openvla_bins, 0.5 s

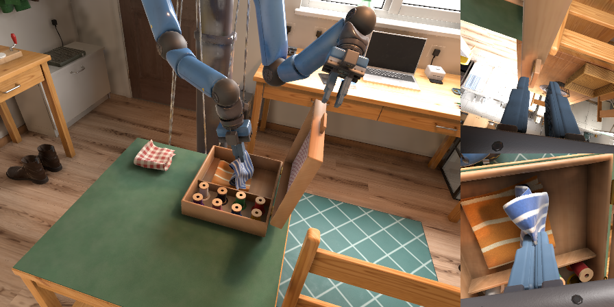R 32 12 938, 19 80 57, 96 -2 -29, 4. L 255 -135 743, -36 92 -12, 93 36 -6, 22. Base. Camera 1465, 8 -78 -62

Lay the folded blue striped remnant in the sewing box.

111 137 141 126 135 125 15 128 128 128 128 128 128 60 128 128 128
